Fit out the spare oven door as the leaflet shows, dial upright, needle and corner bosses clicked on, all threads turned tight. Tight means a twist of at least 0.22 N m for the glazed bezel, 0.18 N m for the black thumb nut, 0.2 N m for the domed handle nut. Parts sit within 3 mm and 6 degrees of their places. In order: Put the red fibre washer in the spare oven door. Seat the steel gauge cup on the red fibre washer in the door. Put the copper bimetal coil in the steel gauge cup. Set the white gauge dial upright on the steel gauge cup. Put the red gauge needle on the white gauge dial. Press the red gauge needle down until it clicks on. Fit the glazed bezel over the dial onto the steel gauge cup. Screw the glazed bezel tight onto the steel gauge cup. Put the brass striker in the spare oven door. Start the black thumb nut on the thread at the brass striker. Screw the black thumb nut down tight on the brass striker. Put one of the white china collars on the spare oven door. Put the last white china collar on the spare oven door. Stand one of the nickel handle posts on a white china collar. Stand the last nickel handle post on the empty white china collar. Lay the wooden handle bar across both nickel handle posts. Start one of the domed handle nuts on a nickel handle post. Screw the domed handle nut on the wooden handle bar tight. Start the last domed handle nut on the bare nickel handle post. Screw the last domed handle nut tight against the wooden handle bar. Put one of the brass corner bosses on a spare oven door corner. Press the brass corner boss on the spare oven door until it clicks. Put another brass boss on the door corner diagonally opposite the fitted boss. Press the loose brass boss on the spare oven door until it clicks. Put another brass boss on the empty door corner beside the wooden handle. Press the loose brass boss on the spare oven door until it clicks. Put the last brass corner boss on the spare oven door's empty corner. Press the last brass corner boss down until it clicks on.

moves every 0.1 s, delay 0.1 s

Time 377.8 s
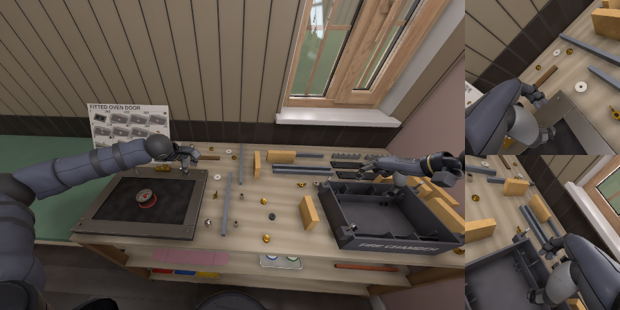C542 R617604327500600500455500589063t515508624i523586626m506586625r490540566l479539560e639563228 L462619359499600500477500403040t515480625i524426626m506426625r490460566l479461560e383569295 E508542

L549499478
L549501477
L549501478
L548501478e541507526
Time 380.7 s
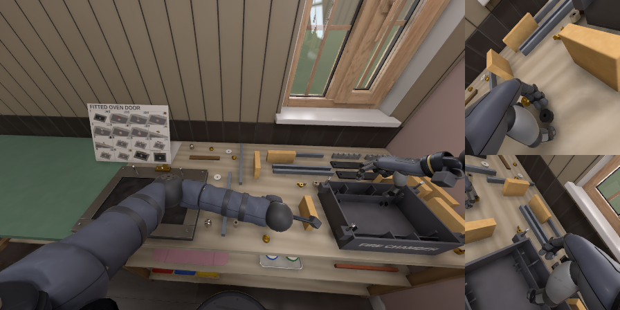C542 R617604327500600500455500589063t515508624i523586626m506586625r490540566l479539560e639563228 L541647322500600500477500403040t515480625i524426626m506426625r490460566l479461560e456594315 E508542

Lt500494500i500506500
Lt500494500i500506500m500505500
Lt500495500i500506500m500505500
Lt500495500i500506500m500505500
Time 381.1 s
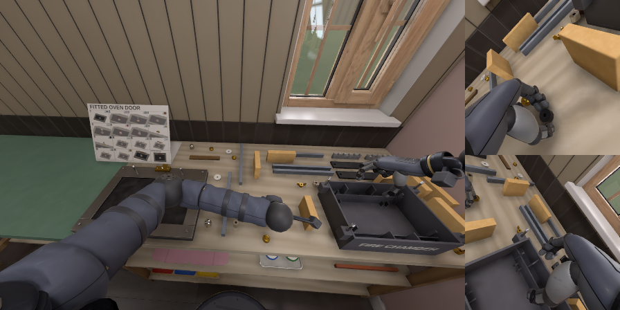C542 R617604327500600500455500589063t515508624i523586626m506586625r490540566l479539560e639563228 L541647322500600500477500403028t516474625i524432626m506431625r490460566l479461560e456594315 E508542

Lt499495500i500506500m500505500
Lt499495500i500507500m500505500
Lt500500499i500501500m500506500
Lt501491497i499504498m500503498r500500499l500500499
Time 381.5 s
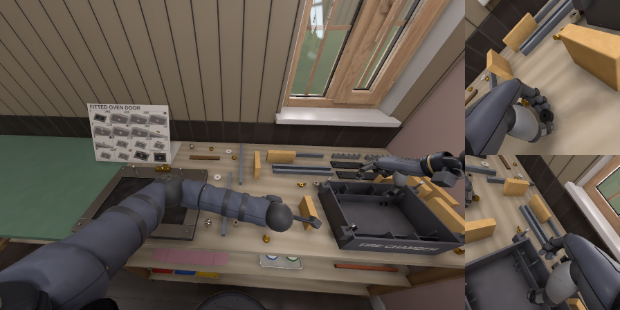C542 R617604327500600500455500589063t515508624i523586626m506586625r490540566l479539560e639563228 L541647322500600500477500403020t514472625i524438626m506436626r490460566l479461560e456594315 E508542

Lt502483495i499507497m500505497r500500497l501500497
Lt502479494i499509497m500506496
Lt502481495m500508497r500500497l501499497
L500498500r500500497l501500497
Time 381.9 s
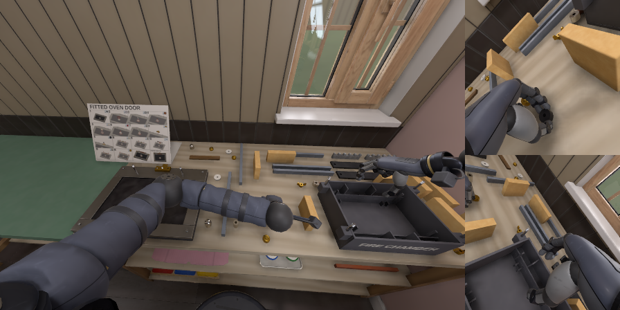C542 R617604327500600500455500589063t515508624i523586626m506586625r490540566l479539560e639563228 L541647322500600500477500403017t515469624i524438625m507436625r490460564l479461557e456594315 E508542

L499489500500499500500t502482494i498510497m499509496r500500497
L497477501500497500500r500500497l500500498e501488506
L489467502500494500500r500500497l500500498
L479463503500490500500t503481494l500500498
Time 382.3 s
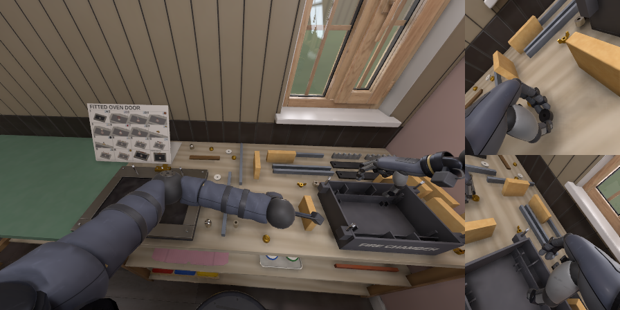C542 R617604327500600500455500589063t515508624i523586626m506586625r490540566l479539560e639563228 L540640322500600500480500402017t515469624i524438626m506436625r490460560l479461554e456592316 E508542

L467465505500487500500t503480493m500510496r500499498l500499498
L458471506500486501500e475488506
L453478508500485501500e469477509
L451483509500484500500i498511496r499499499l500499499e466467510
